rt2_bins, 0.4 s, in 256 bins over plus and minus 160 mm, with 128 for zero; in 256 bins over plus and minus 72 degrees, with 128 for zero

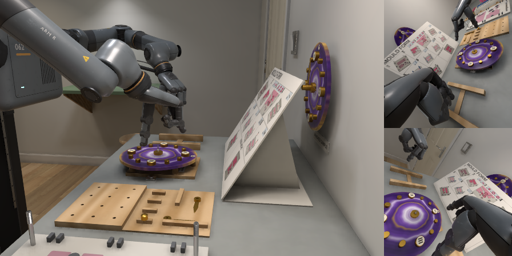R 570 -152 106, 9 8 -99, 71 69 12, 70, tips 17 -13 122, 29 104 124, 6 44 75, -13 40 67. L 507 157 101, 0 0 -100, -80 60 0, 0, tips 23 -44 81, 24 -48 124, 6 -44 75, -13 -40 67. Base. Camera 765 -876 313, -17 95 -25, 98 18 0

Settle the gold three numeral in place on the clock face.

0 124 128 121 127 129 128 116 128 138 130 127 116 129 128 128 128 128 128 128 128 128 128 128 128 128 255 128 128 128 128 128 128 128 128 128 128 128 128 128 128 128
